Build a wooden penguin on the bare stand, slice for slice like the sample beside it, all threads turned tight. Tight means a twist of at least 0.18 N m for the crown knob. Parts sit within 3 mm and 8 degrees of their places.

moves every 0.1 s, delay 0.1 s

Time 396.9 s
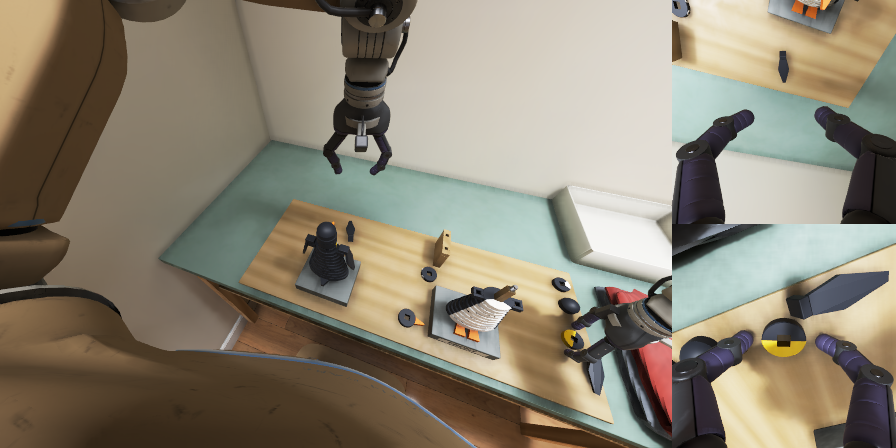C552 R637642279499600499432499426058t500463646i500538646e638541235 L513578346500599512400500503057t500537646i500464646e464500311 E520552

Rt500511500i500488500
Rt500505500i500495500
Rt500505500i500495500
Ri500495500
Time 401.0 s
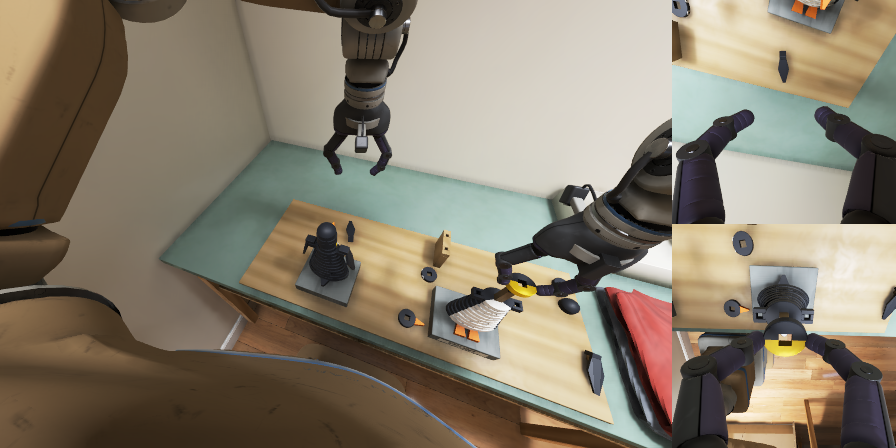C552 R577588288501600501594499466036t500475646i500527646e613500252 L513578346500599512400500503057t500537646i500464646e464500311 E520552

R499509498
R499510499
R499512500
R499515499e499508507
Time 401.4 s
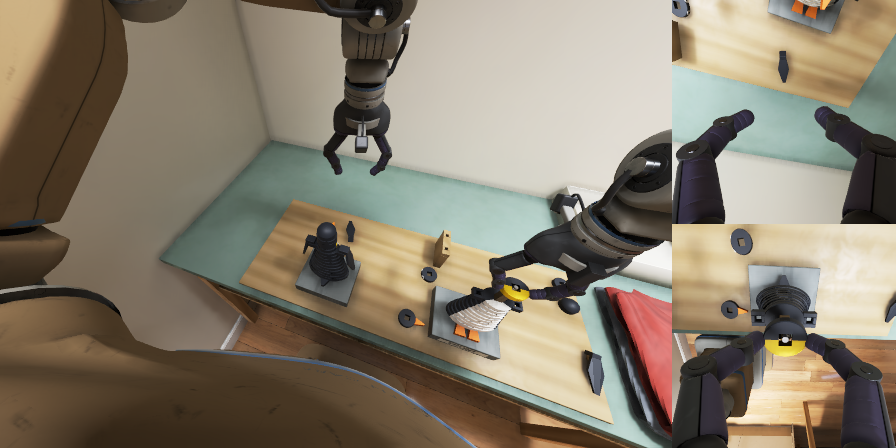C552 R577593288502600501594499467036t500475646i500527646e613502254 L513578346500599512400500503057t500537646i500464646e464500311 E520552

R499517499e499508507
R499516499
R499511499
R499507499
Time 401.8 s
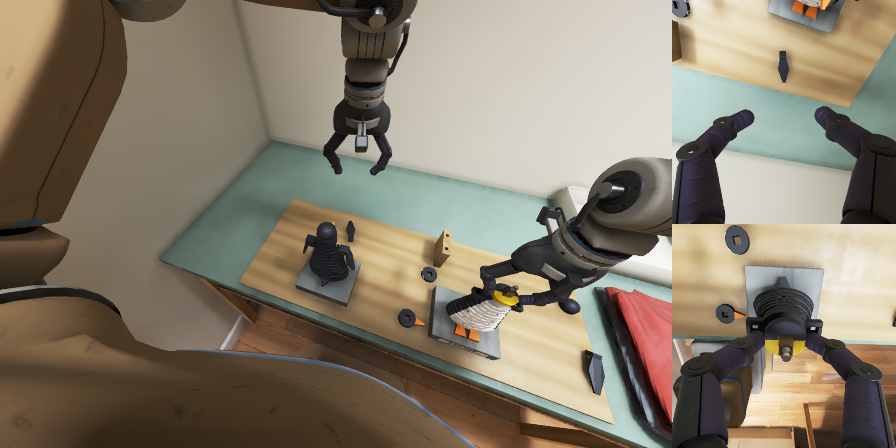C552 R577600288502600501594498467036t500475646i500527646e613505257 L513578346500599512400500503057t500537646i500464646e464499311 E520552

hold
hold
hold
Rt500507498i500489497 Lt500488500i500512500
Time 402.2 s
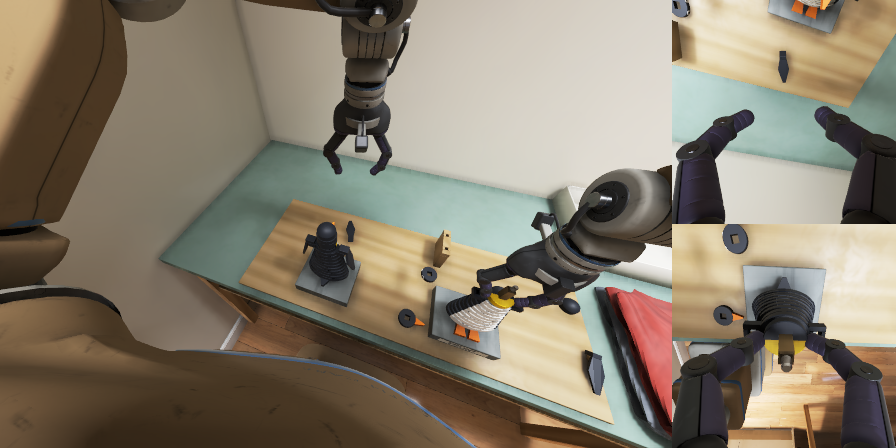C552 R577602288502600501594499467036t500475646i500527646e613507258 L513578346500599512400500503057t500537646i500464646e464499311 E520552

Rt500501500i500499500
Rt500498500i500502500 Lt500495500i500504500
Rt500496500i500504500 Lt500491498i500514497
Rt500492500i500506500 Lt500497500i500503500
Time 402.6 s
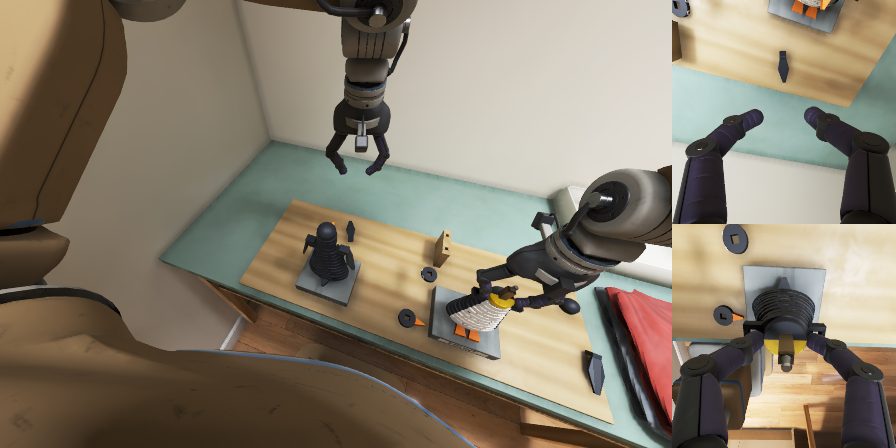C552 R577602288502600501594499467039t500473646i500529647e613507258 L513578346500599512400500503038t500527646i500473647e464500311 E520552

Rt500492500i500506500 Lt500487497i500518495
Rt500495500i500503500 Lt500501501i500499501
Li500496501
hold
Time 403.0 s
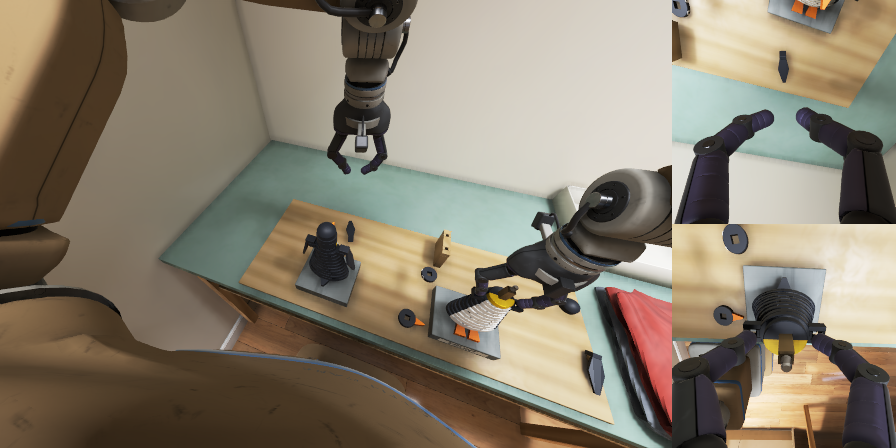C552 R577602288502600501594499467052t500465646i500534647e613507258 L513578346500599512400500503018t500519644i500484644e464500311 E520552

hold
hold
R499498499
R499493499 L499504499
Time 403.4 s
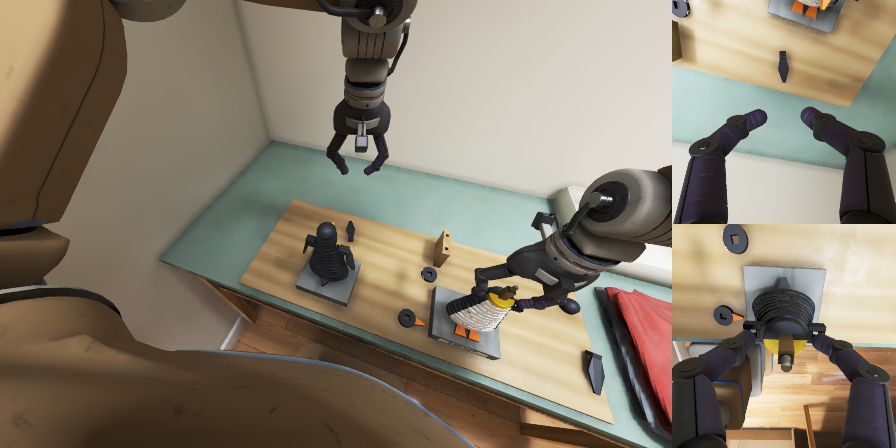C552 R577602288502600501594499467053t500465646i500534647e613507258 L513578346500599512400500503031t500524646i500476646e464500311 E520552

R500485499 L499514499499500500500
R506483501500504500500 L499528499498500500500
R516487504501511499500 L499541498497500500500
R526495507502521499500 L499550498496500500500
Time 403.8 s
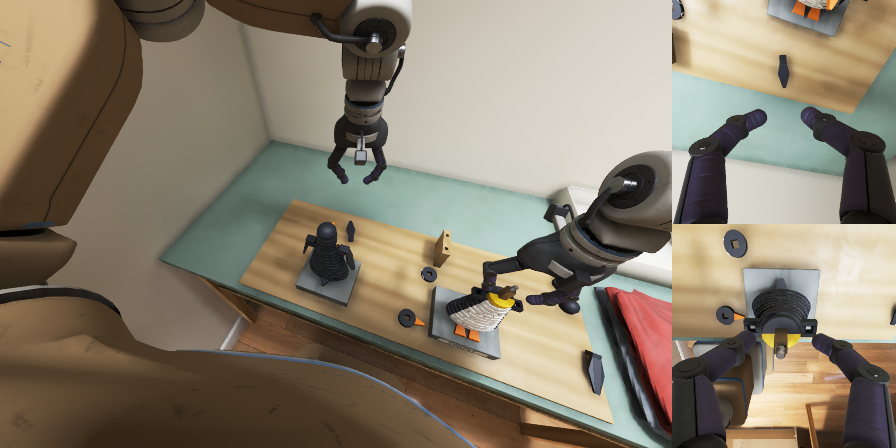C552 R579597289502600501593499463053t500465646i500534647e614504255 L513587346500599510400500503031t500524646i500476646e465503314 E520552

R533504509503531498500 L499557499495500500500
R535512509503538497500 L499559499494500499500
R533515509503542497500 L500560499494500499500e510542510
R530516507503542496500 L499552499496499499500e511537505
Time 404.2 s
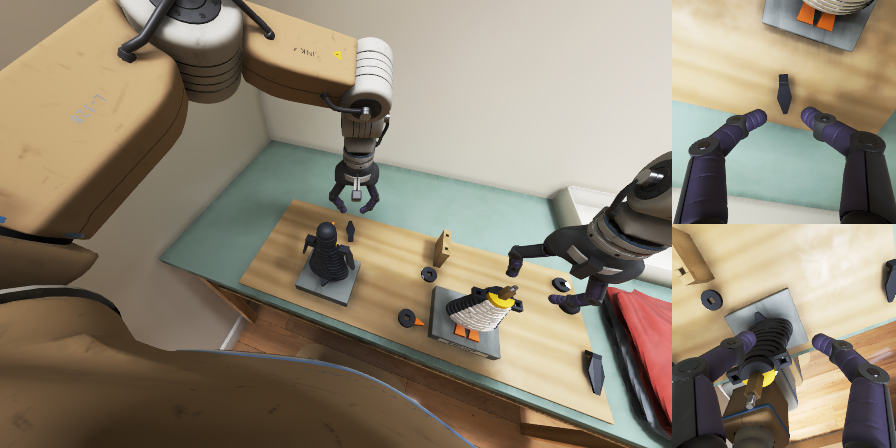C552 R593600293506600503566499425053t500465646i500534647e619508252 L513612346500600502400500503032t500524646i500476646e467519320 E520552

R528516505502543495500 L499544498497500500500
R527515503501543495500 L499534498498500500500
R526515501501542495500e500513508 L499523499499500499500
R526516498501543495500e499513508 L498512499e501516501
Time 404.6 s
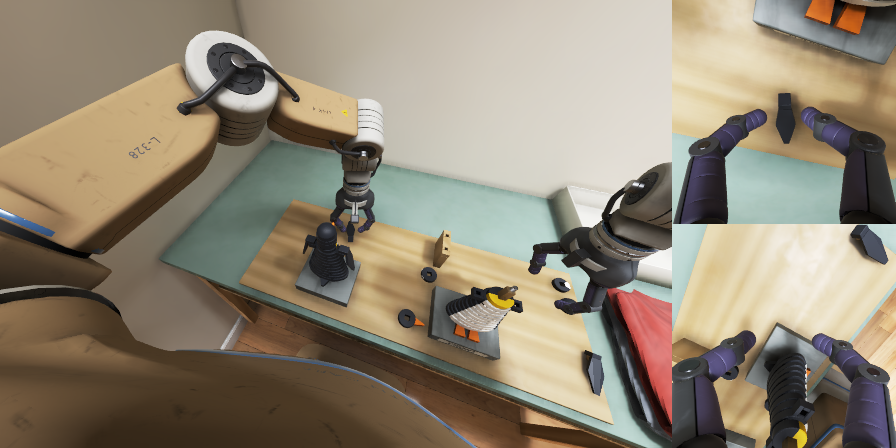C552 R606607295512599499508498400053t500465646i500534647e621514254 L513630345499600497400499502032t500524646i500476646e471533321 E520552

R526516495500544495500 L498504499
R525515492499544495500
R523514490498542495500 L499498499500500500500
R523515486497543496500
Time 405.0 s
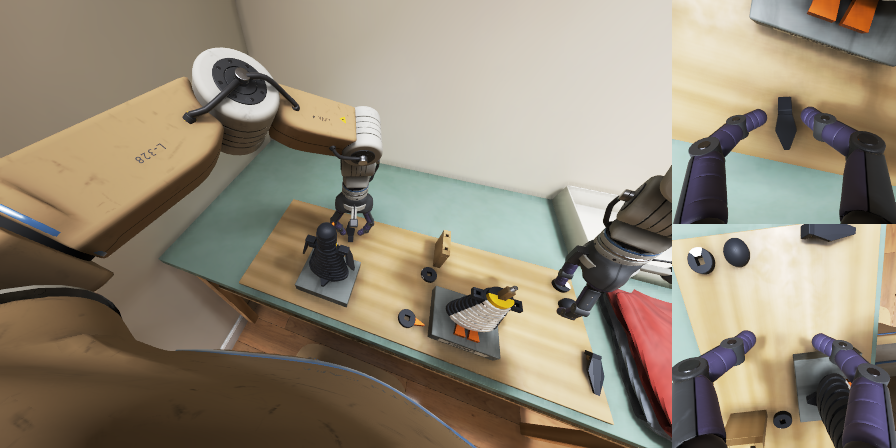C552 R617615293515598489446499416053t500465646i500534647e622520256 L513633345500600497400500502032t500524646i500476646e471536322 E520552

R523515484497543496500e501514504
R523516481497543497500e502513502
R522515480497542498500e505514498
R522515477496542498500
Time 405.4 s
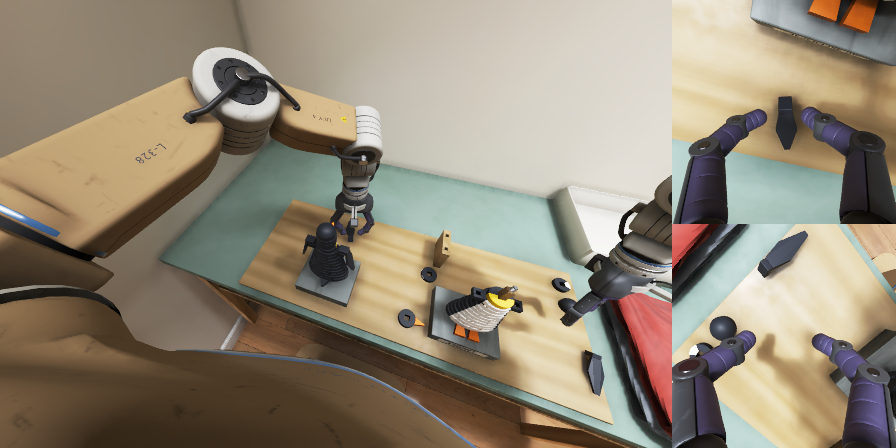C552 R627622285508597476406499465053t500465646i500534647e624526256 L513632346500600497400500502032t500524646i500476646e471536322 E520552

R523516476496541499500
R522515477497536499500
R520513479497530500500
R515510483498522500500
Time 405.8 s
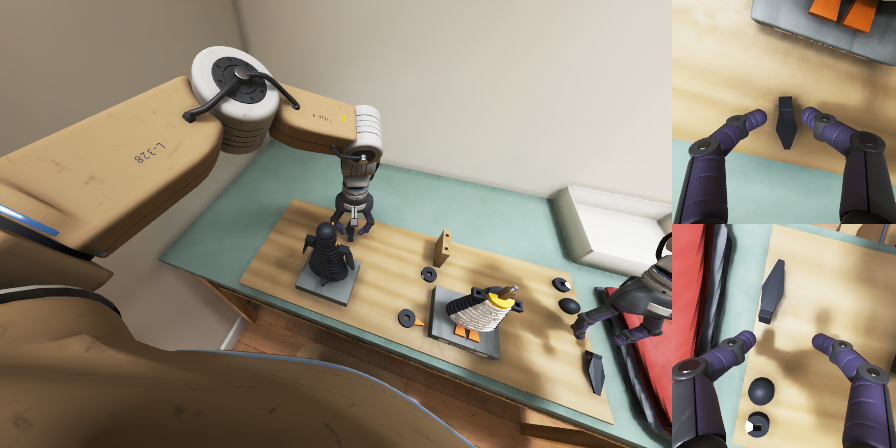C552 R637629276493595470402500521053t500465646i500534647e628534253 L513632346500600497400500502032t500524646i500476646e470536322 E520552

R510507487499514500500
R505504492499508500500
R501501495
hold
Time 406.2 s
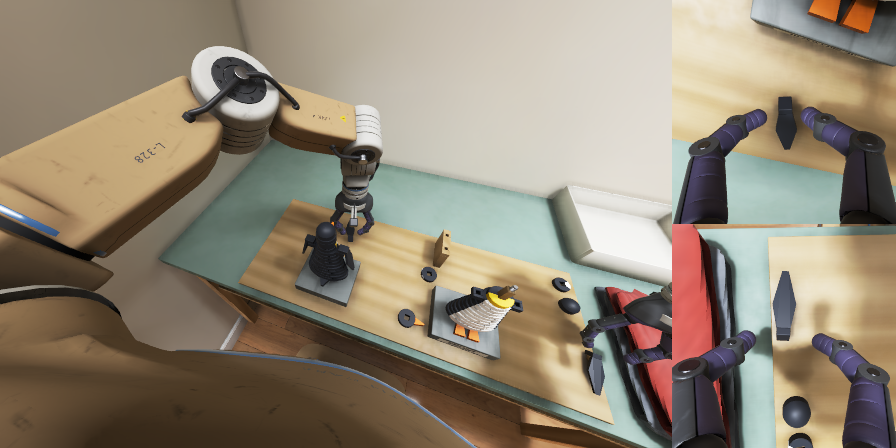C552 R641632272486594470408499540053t500465646i500534647e630539250 L513632346500600497400500502032t500524646i500476646e470536322 E520552

hold
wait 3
L496499498
L495500498
hold
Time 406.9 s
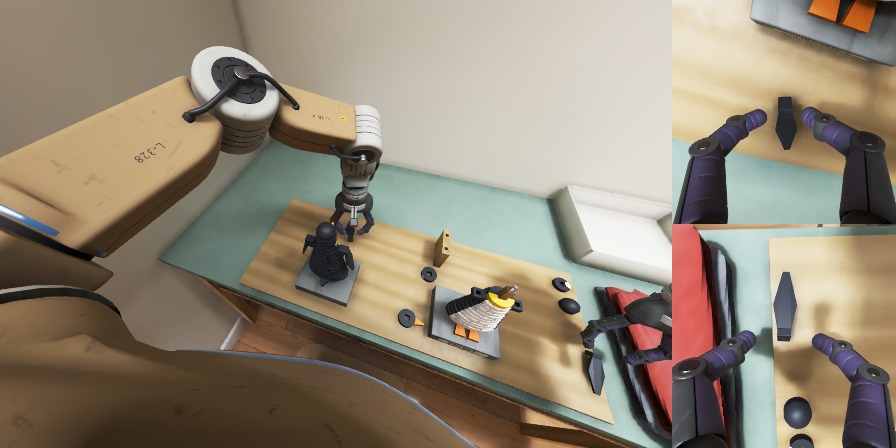C552 R641632272486594470408500540053t500465646i500534647e630539250 L513632345500600497400500502032t500524646i500476646e470536322 E520552

hold
R499498499
hold
R498500499t500510500i500490500
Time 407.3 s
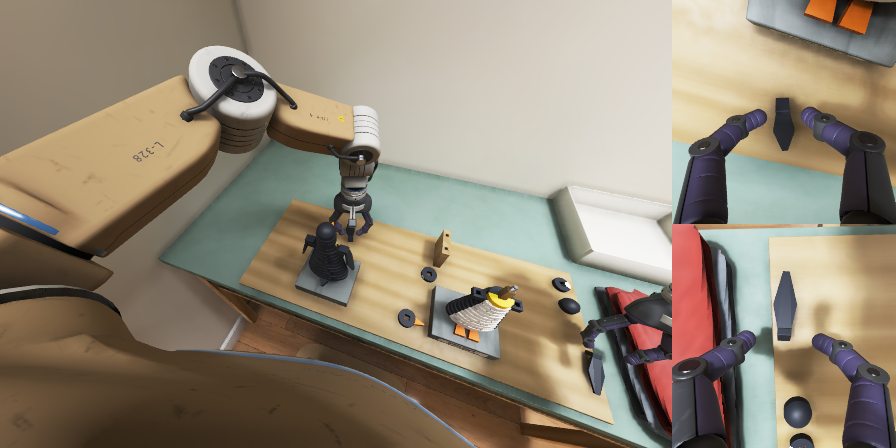C552 R641632272486594470408500540053t500465646i500534647e630539250 L512632345500600497400500502032t500524646i500476646e470536323 E520552

R498503499t500507499i500490498
R498506499501500499500t500502500i500498500
R498507498t500504500i500496500
R498508498t500513497i500483496
